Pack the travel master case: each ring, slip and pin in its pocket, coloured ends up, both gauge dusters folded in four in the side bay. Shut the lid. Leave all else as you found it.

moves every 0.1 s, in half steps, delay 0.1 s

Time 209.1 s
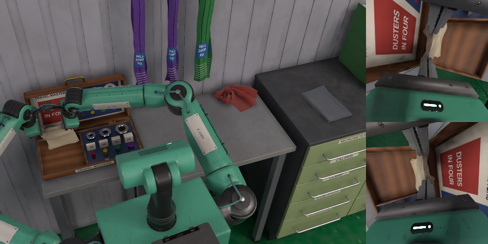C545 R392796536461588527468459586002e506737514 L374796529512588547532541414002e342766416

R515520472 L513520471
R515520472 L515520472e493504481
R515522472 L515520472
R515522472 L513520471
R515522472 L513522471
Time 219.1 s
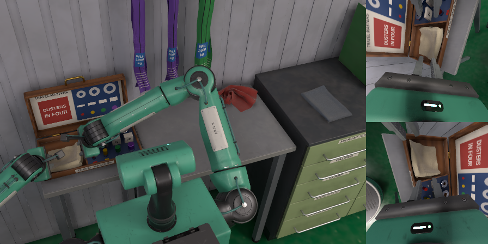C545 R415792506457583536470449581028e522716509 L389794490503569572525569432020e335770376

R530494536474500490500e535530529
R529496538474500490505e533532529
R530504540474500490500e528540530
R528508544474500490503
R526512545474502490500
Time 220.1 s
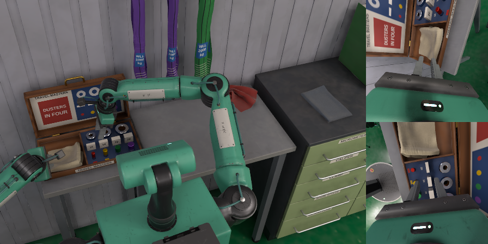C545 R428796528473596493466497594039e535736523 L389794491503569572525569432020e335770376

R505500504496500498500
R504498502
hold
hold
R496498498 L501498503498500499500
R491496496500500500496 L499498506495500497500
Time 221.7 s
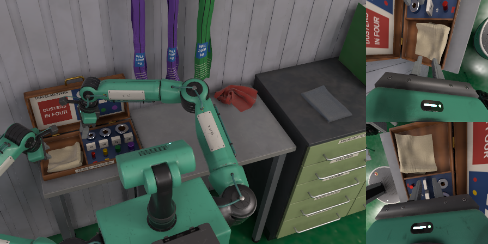C545 R411797527475596491466500594028e517740520 L384796502513588545532539414026e336767396

R464516497e456514486 L494514532477500494500
R466516497 L494520532479500493500
R469522496 L495524535479500493500
R475528497 L497526536477498494500
R484534497 L497528536477498494500e524502566
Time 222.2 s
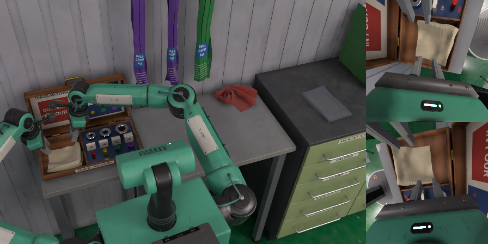C545 R401802527475596491466500594028e507744517 L381801511520595525533517407026e340767411

R493536497 L497532534479500493500e524502557
R497536497 L498540523486500496500
R499534497 L500546513492500498500
R501522498 L503538503
R501512498 L503524499
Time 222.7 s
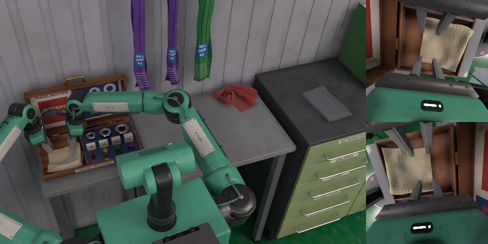C545 R398812526475596491466500594028e504750517 L380811519526596509534500406026e345769424

R503504499
L503500499
L503498499
hold
hold
R503504497 L503504497
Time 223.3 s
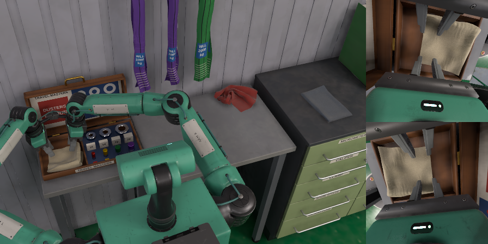C545 R398814526474596491466500594028e503751517 L380815519526596509534500406026e345770424

R503512495 L504510495
R503516495 L504512495
R502514496 L503510497
R503508499 L503506499
R501506498 L504504500
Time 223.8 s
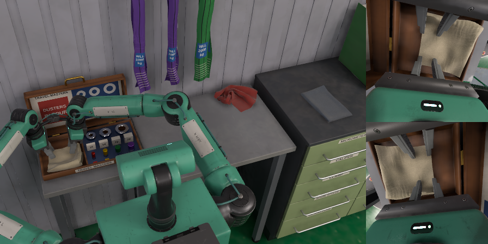C545 R398817526474596491466500594028e503752517 L381818518526596509534500406026e344772423

R501506498
R503504499 L502504501
L502504501
R503502499500500500490 L503502499500500500490
R503502499500500500490 L503502499500500500490
R501504498500500500490 L502502501500500500490
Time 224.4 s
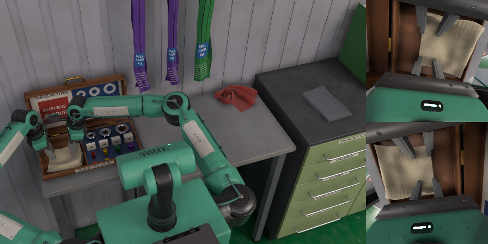C545 R398817526475596490466500594027e503753517 L381818518526596509534500406023e344772423

R503502499502500501491 L502502501500500500491
R502502501502500501491 L503502499500500500493
hold
R502502501500500500495 L503502499500500500495
R503502499
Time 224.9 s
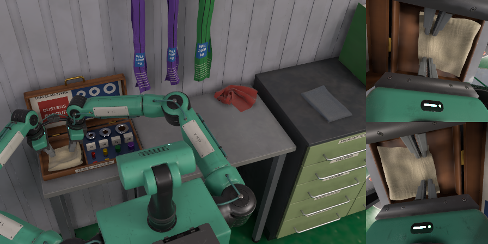C545 R398817526474596491466500594007e503752517 L381818519526596509534500406004e345772423

hold
hold
hold
hold
hold
hold
hold
hold
hold
hold
R502504501
hold
R503502499
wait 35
L501498498
R503500499 L501496498
R503494497 L503492499
R504488495 L504486495
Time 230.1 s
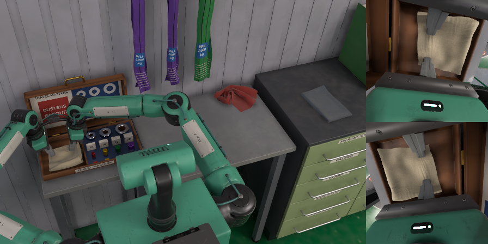C545 R398817526474596491466500594000e503752517 L381818518526596509534500406000e344772423

R505480494 L506478492
R504476491 L507474490
R505474489 L506476492
R507478490 L506478492
R505484494 L506482492
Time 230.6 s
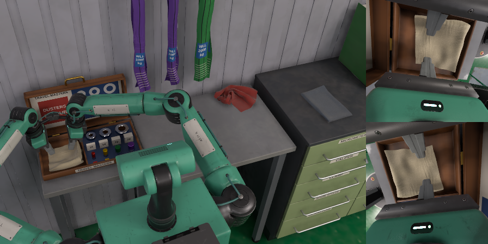C545 R398813524474596491466500594000e504750517 L382813517526596509534500406000e344770422

R504490495 L505488494
R503494497
hold
hold
R502498501502500501500 L501498503502500501500
R501498507504500502500 L499498506504500502500
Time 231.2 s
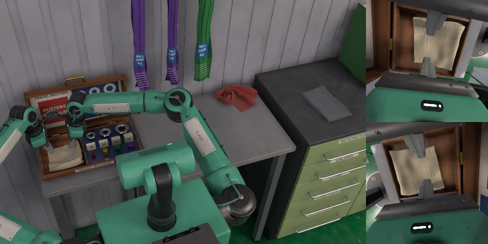C545 R399811523475596491466500594000e505748517 L382811516526596509534500406000e344770422

R498498514507500503500 L499500513507500503500
R497498521509500504500 L499500517509500504500
R495498524511500505500 L497500521512500503500
R495500526513500506500 L494500523514500504500e502498505
R495502526515500507500 L493500525515500505500
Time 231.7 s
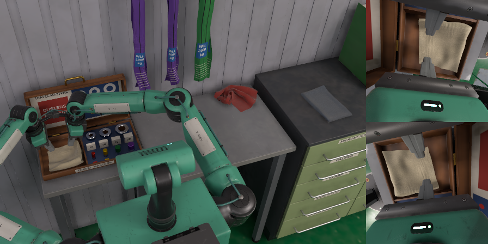C545 R398811528472596497466493594000e505748517 L381811520523596516534507406000e344770422

R495506526513500506500 L495502524513500506500
R497516521510500502500 L499516517509500504500
R499524513 L499524511
R501522503 L501520503
R502514501 L504512502
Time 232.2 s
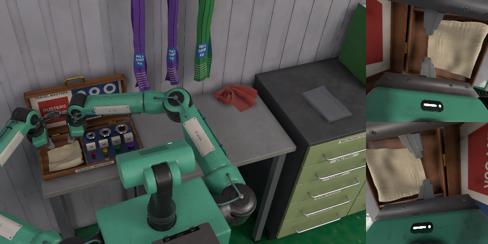C545 R396814534469595506466483592000e504748517 L379815525520595525534517407000e344771422

L504504500
R503500499
hold
hold
R503500497 L503500497
R504502495 L504502495
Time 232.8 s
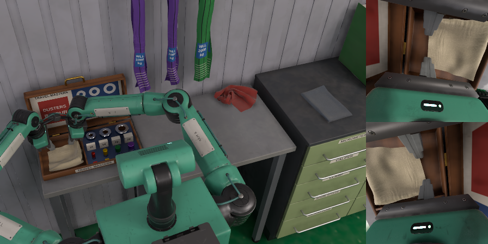C545 R396817534469595506466483592000e504750517 L379817525520595525534517407000e344772422

R504504495 L504504495
R503504495 L503504497
R502504496 L503504499
L503504499
hold
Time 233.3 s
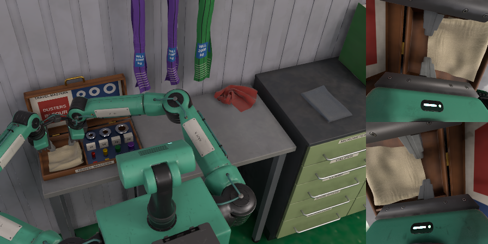C545 R396817533468595506466482593000e504750517 L380818525520595525534517407000e344773422

R503502499 L503502499
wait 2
R503502497 L503500497
R503502493 L503500493
R506502487 L505502489
R507502485 L507502485
R507502485 L507502485
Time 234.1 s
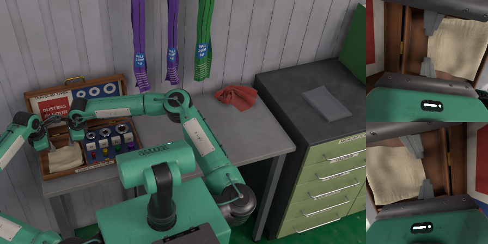C545 R396817532469595506466483592000e505749517 L380818524520595525534517407000e343773421

R507504485 L507502485
R507504485 L507502485500500500500
R508504484 L508504484
R508504484 L508504484
R509504486 L507504485
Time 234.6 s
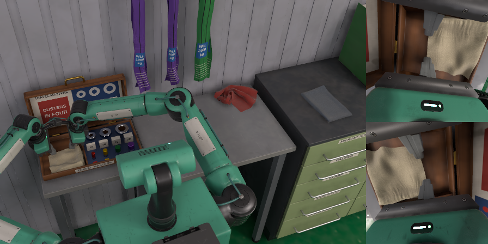C545 R397817528468595507466482592000e506748517 L381818520520595526534518408000e342773418

R509504486 L507504485
R508504484 L507504485
R508504484 L508504484
R508504484 L508504484
R508504484 L507504485
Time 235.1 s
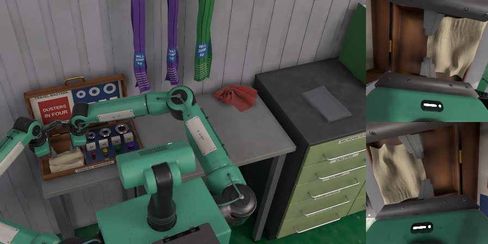C545 R399817525468595507466482592000e507746518 L383818517520595526534518408000e341773416

R508504484 L507504485
R506504487 L506504487
hold
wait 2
L502500496
L502494496
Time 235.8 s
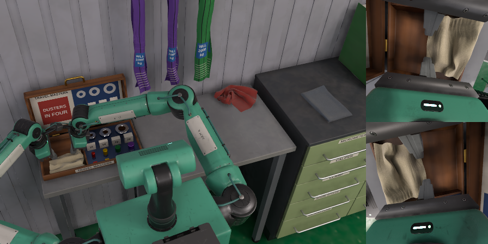C545 R400817523468595507466482592000e508745518 L384818514520595525534518408000e341773414

L503484499
L503474499500500500510
L503472497498500499509
L502476492495500497508
L502484490490500498500
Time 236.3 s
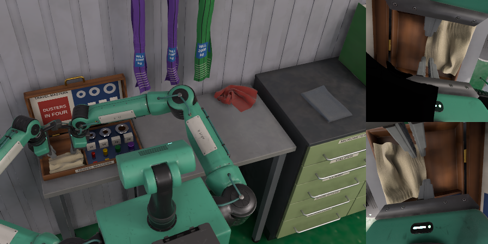C545 R400817523469595506466482592000e508745518 L384813514521595524534516407008e341772414

L503492488488500497515
L503498488488500497500
L501498487488500497508
L501498487489500495500
L502498490491500496503
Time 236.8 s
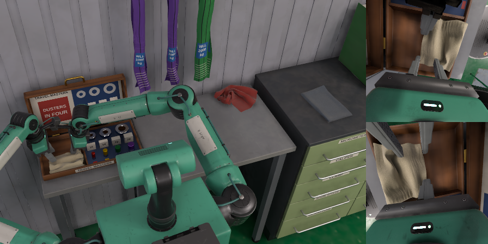C545 R400817523469595506466482592000e508745518 L384812511524596514534505406036e341771416

L502500492492500498500
L503498495
L503498497498500499500
hold
hold
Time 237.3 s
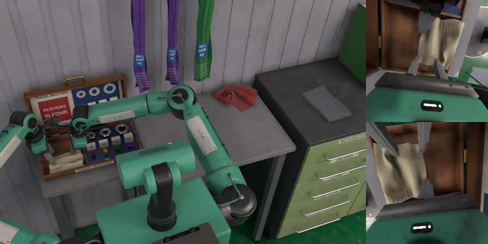C545 R400817523468595506466482592000e508745518 L384812509526596510534500406039e342771416

L503500499
L503504499
L502510496496500498500
L502514496494500499497
L503516497494500499500
L503516497
